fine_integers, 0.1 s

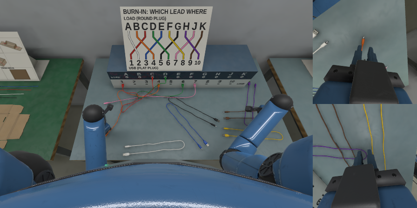R 377 -550 56, -2 -17 -99, -99 11 0, 17. L 326 277 70, 1 16 -99, 61 78 13, 21. Base. Head 0 62. Camera 95 0 803, 47 0 -88, 0 -100 0
37659,-54950,5604,20034,-22471,1743,1718,32558,27691,6971,-9933,-29256,-2395,2057,0,0,0,8,10816

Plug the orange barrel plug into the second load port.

37720,-54703,5272,20034,-22459,1750,1718,32561,27694,6969,-9933,-29255,-2396,2057,-10,1,-2,-9,10814
